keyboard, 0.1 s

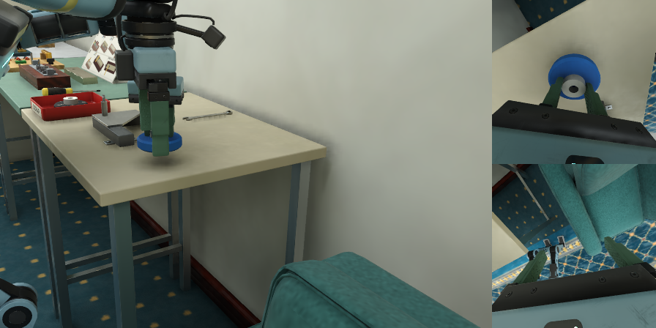R -123 194 636, 0 100 0, 32 0 -95, 110. L -184 303 1019, 0 98 17, -100 0 1, 41. Base. Camera 380, 1 35 94, 100 -3 0

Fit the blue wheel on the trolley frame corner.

L> a5 r18 w7 q1 x10
